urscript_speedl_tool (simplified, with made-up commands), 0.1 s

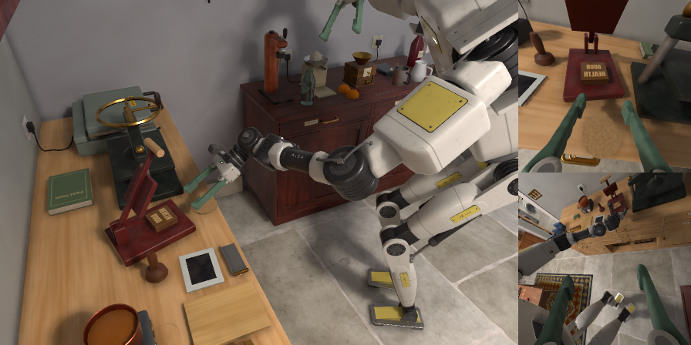R 253 315 1178, -32 73 -60, -56 37 74, 124. L -211 713 850, -75 57 -33, -40 -1 92, 72. Camera 770, 0 59 81, 100 1 0

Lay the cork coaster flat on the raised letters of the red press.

right: speedl(in_tool([0.000, 0.000, 0.000, 0.00, 0.00, 0.00]), a=5)
right: rq_move(0)
left: speedl(in_tool([-0.073, 0.020, 0.037, 0.00, 0.00, 0.00]), a=5)
left: rq_move(107)
